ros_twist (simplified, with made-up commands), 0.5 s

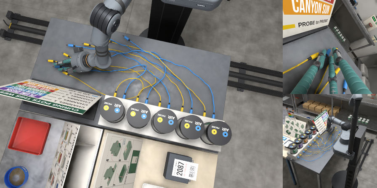R 488 -538 26, 11 -86 -51, 7 -50 86, 26. Base. Camera 769 -69 1058, -20 -1 -98, -19 98 3

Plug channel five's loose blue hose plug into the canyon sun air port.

twist: {linear: {x: -0.001, y: -0.002, z: -0.006}, angular: {x: 0.00, y: 0.00, z: 0.00}}
gripper: {position: 0.026}
cmd_vel: {linear: {x: 0.000, y: 0.000}, angular: {z: 0.000}}
